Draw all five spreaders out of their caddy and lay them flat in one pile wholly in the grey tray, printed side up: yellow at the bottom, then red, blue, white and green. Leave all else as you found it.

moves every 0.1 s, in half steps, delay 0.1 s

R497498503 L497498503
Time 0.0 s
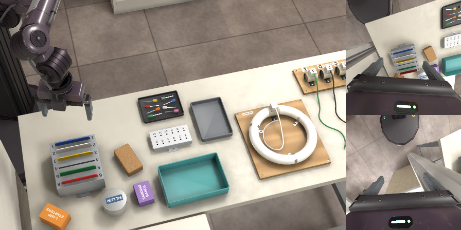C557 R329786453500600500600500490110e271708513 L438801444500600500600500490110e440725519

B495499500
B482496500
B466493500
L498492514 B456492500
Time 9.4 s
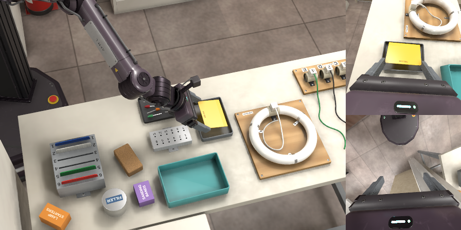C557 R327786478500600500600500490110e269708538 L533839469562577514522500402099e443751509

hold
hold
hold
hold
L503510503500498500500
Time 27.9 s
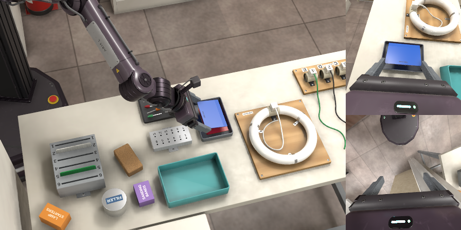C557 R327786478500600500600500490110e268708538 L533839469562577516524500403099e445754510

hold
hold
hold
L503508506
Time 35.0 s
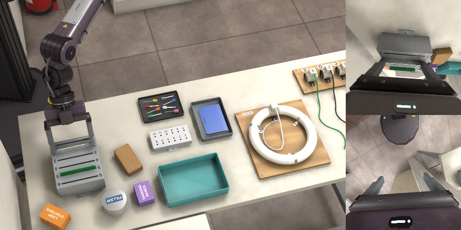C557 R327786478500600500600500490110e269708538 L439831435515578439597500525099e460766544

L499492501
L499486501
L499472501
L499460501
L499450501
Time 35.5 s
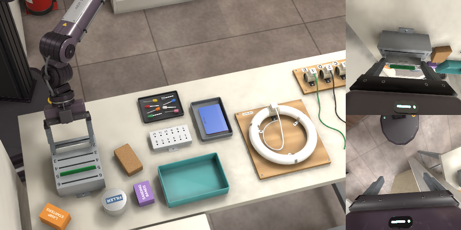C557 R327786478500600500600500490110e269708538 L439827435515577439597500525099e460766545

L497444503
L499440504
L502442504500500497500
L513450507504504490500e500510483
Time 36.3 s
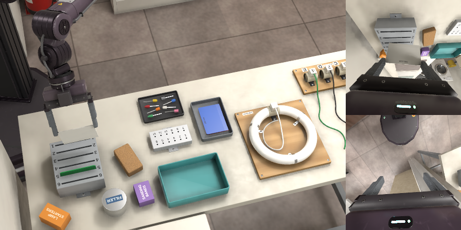C557 R327786478500600500600500490110e269708538 L447809438522581446597482513099e457756544

L590496536536532460500e465416505
L603498540540534461500e473444496
L611498540542534465500e477458489
L613498541543534466500e476464482
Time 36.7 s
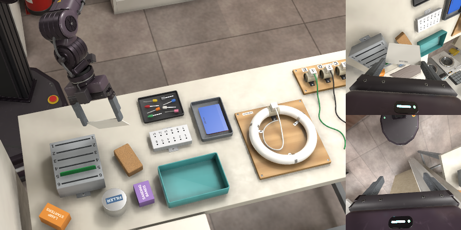C557 R327786478500600500600500490110e269707538 L467808445535586462587455480099e451741544

L611500543544536468500e475468474
L609502543546536472500
L610508544547534473500
L611524543550534476500
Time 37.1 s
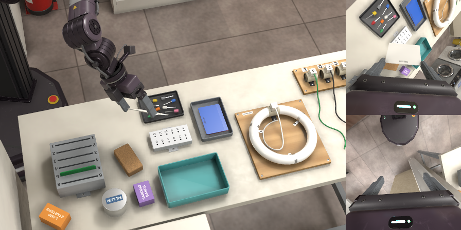C557 R327786478500600500600500490110e269708538 L492809454546587481566452442099e446735537

L610540541550534479500
L606558540552534483500
L599570539552534486500
L586578535546530489500
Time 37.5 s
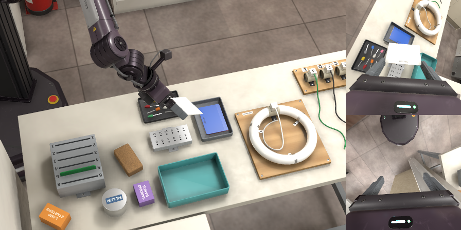C557 R327786478500600500600500490110e269708538 L517820462556583502541474413099e444740522

L570576531541524492500
L552566524530516495500
L536554518517510497500
L519536512
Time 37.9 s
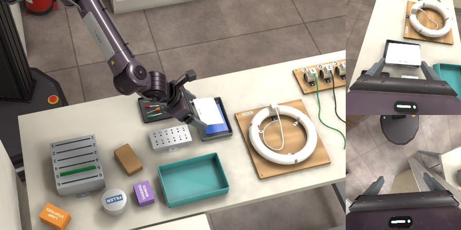C557 R327786478500600500600500490110e269708538 L531835468561578515526498403099e444752510

L506520508501502499500
L499508504
hold
hold
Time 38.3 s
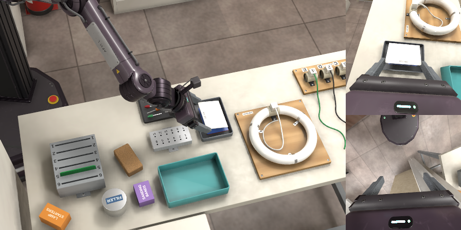C557 R327786478500600500600500490110e269708538 L533840469562577515524500403099e445754509

hold
L502508504
L506516506
L506516506
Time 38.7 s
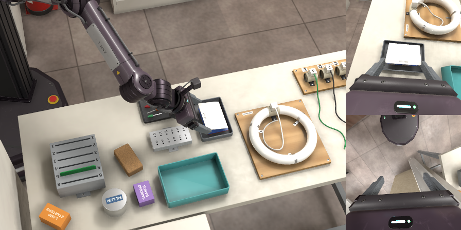C557 R327786478500600500600500490110e269708538 L534842469562577515524500403099e445755509

L500510503500500500510
L496504504500500500507
hold
hold
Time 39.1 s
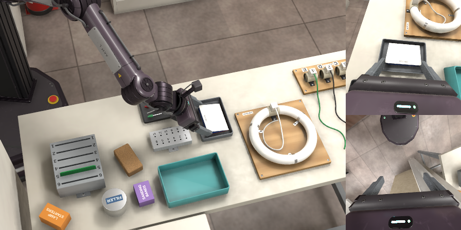C557 R327786478500600500600500490110e269708538 L534844469562577515524500403099e445756508

hold
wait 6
L499496504
hold
hold
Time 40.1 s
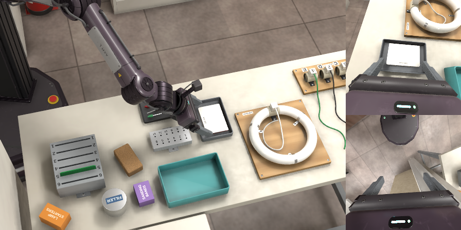C557 R327786478500600500600500490110e269708538 L534844469562577516524500403106e445756509

hold
L497488503
L497476503499500501504
L497456503497500500500
L496440502496498499500
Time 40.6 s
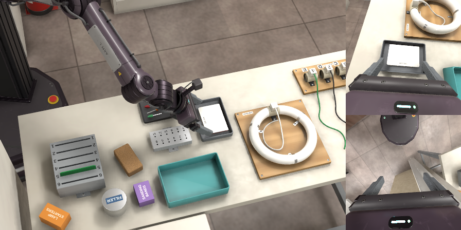C557 R327786478500600500600500490110e269708538 L534841469561577515524500403106e445755509

L494428500487492502500
L490426499477486503500
L479436491465480505500
L463452481454474508500
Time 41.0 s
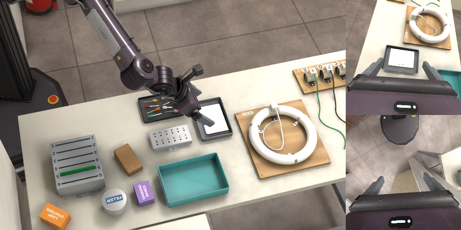C557 R327786478500600500600500490110e269708538 L533826468559580509531487406110e446745519

L441470472449470510500
L424486464448466514500
L404496453450466518500
L390500448451466520500
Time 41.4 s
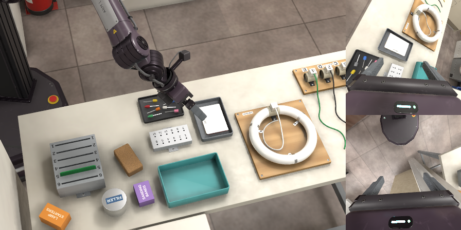C557 R327786478500600500600500490110e269708538 L519820461552585490555458427110e450744534

L383498443452466524500
L381498442453466527500e516524524
L380498444455466529500
L380498444457466531500
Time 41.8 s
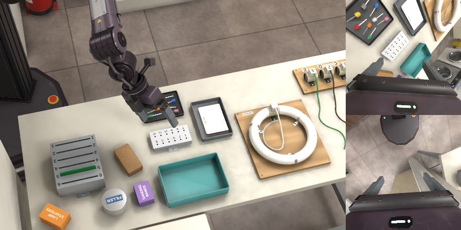C557 R327786478500600500600500490110e269708538 L494820447542586471578450462110e454749540

L380498441458466535500
L381498442460466536500
L381498445461468538500
L386498446464470540500
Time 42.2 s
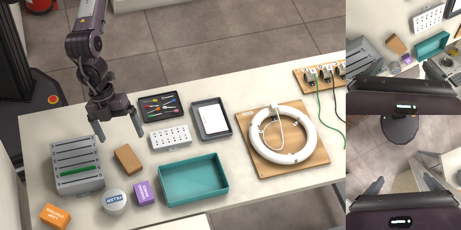C557 R327786478500600500600500490110e269708538 L471820436531584456593463495110e457757540

L398502453468472539500
L417510462475476535500
L436518472482484524500
L454522481489492514500
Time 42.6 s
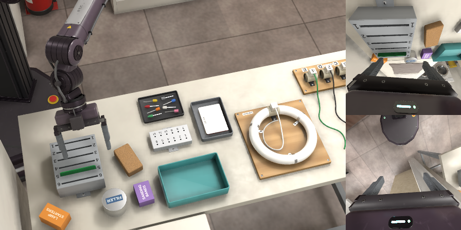C557 R327786478500600500600500490110e269708538 L447822424518578441597495523110e458764535

L473520488
L488518492497500503500
L500520489
L505522486
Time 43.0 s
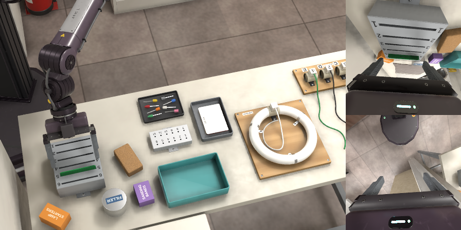C557 R327786478500600500600500490110e269708538 L442827421516577438597500525110e457762532

L504520484
L503516489
L500506494
hold
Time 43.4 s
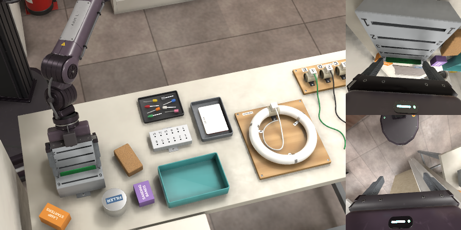C557 R327786478500600500600500490110e269708538 L443832417516577438597500525110e456760529

hold
L499498504
hold
L500500503
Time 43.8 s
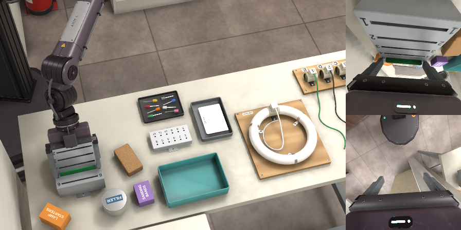C557 R327786478500600500600500490110e269708538 L443832417516577438597500525110e456760529

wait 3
L499498504500500500482
hold
hold
L499496501
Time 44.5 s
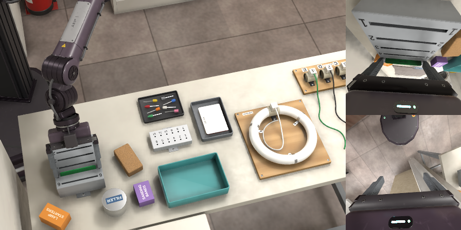C557 R327786478500600500600500490110e269708538 L443832417516577438597500525106e456760529

hold
hold
L499498501500500500491
hold
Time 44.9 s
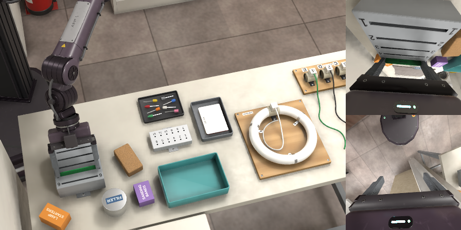C557 R327786478500600500600500490110e269708538 L443832417516577438597500525099e456760529

hold
L500496503499500499500
hold
L499494501
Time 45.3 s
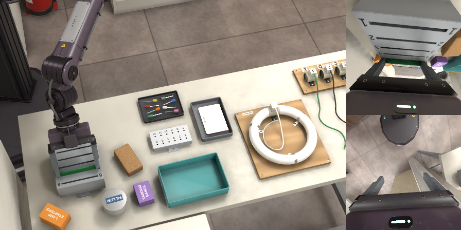C557 R327786478500600500600500490110e269708538 L443832417516577438597500525099e456760529

L499490501
L499478501
L500466503
L497454503
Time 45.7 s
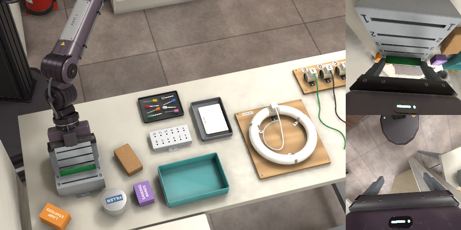C557 R327786478500600500600500490110e269708538 L443829417516577438597500525099e456759529

L497446503
L499442504
L500440503
L507444507504504496500
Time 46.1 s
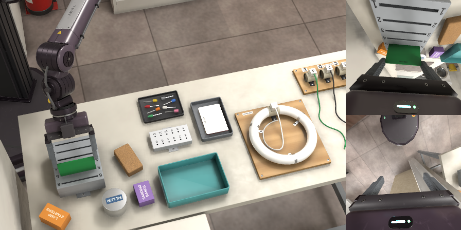C557 R327786478500600500600500490110e269708538 L444816417516577438597500525099e455756531

L517454514510508487500
L532468522516514477500
L547480531523522467500
L566490541530528462500
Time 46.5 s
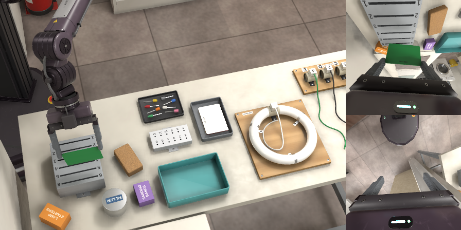C557 R327786478500600500600500490110e269708538 L451809421522581446597482512099e452749531

L580496549534530461500
L593498556537532461500e482464502
L602498561540534461500
L605498564543534464500
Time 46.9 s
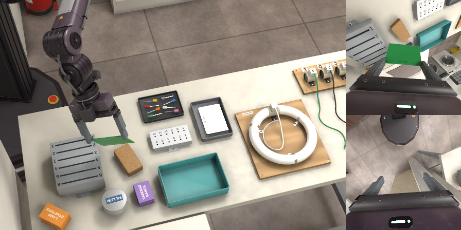C557 R327786478500600500600500490110e269708538 L468808431533585460589458484099e450744532

L605498564544534468500
L605500564545534471500
L605506564547534473500
L605516564549534475500
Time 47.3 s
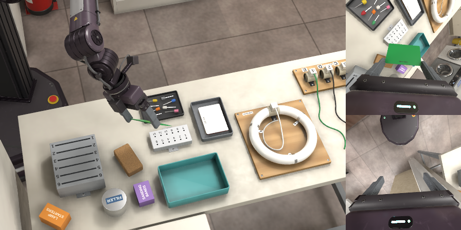C557 R327786478500600500600500490110e269708538 L495809446547586481566452442099e445737531

L603530563552536478500
L601548563552536480500
L598564560552534483500
L590574556551530487500
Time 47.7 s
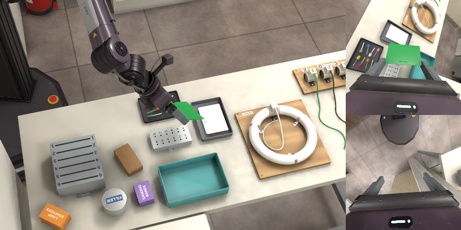C557 R327786478500600500600500490110e269708538 L515818458555583499544470415099e444738524

L575578549546526492500
L556572537535520495500
L540560527523514497500
L523544519511508497500
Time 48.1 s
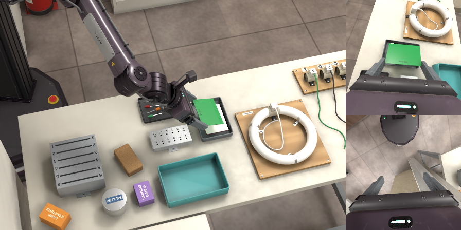C557 R327786478500600500600500490110e269708538 L532835467561578515525499403099e444751510

L510528512
L502514507
hold
hold
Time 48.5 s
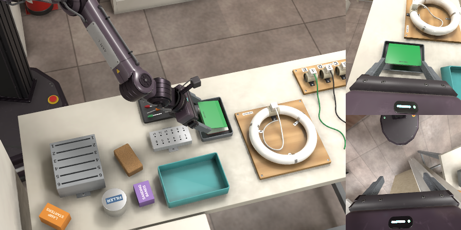C557 R327786478500600500600500490110e268708538 L533840469562577515524500403099e445754510

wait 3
L497496503
hold
hold
L503504503
L507512504
L506514506
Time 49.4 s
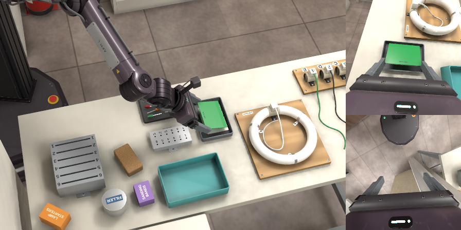C557 R327786478500600500600500490110e269708538 L534841469562577515524500403099e445755509

L500508503500500500510
L497502503500500500507
hold
hold
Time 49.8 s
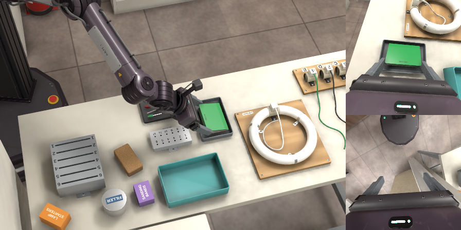C557 R327786478500600500600500490110e269708538 L535843469562577516524500403099e445756509

hold
hold
hold
hold
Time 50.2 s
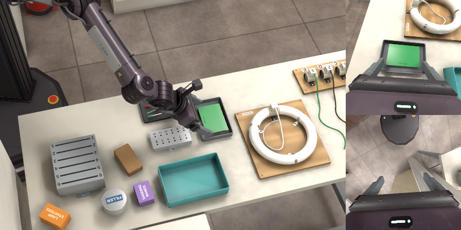C557 R327786478500600500600500490110e269708538 L535843469562577515524500403106e445756509

hold
L499486504
L499470504500500500504
L497446503
L496426502
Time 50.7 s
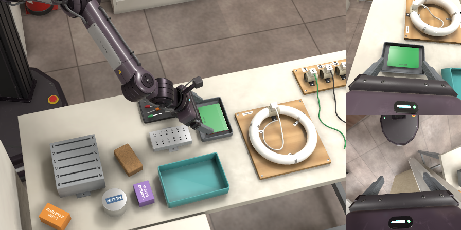C557 R327786478500600500600500490110e269708538 L535837469562577516524500403107e445753510

L496414502
L497414503e480466500
L497430503
L497450503
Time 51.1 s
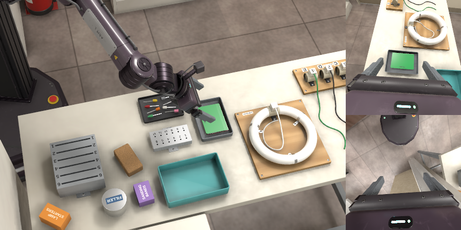C557 R327786478500600500600500490110e269708538 L534820469562577515524500403110e441745512

L500472503
hold
hold
hold
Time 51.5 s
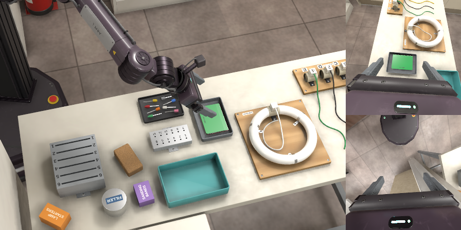C557 R327786478500600500600500490110e269708538 L535817469562577516524500403110e441744512

hold
hold
hold
hold
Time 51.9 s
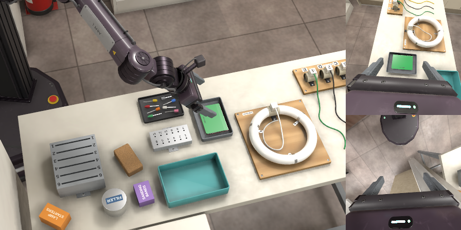C557 R327786478500600500600500490110e269708538 L535816469562577516524500403110e441744512

hold
hold
hold
hold
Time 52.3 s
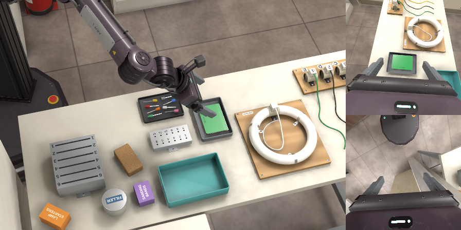C557 R327786478500600500600500490110e269708538 L535817469562577516524500403110e441744512

done
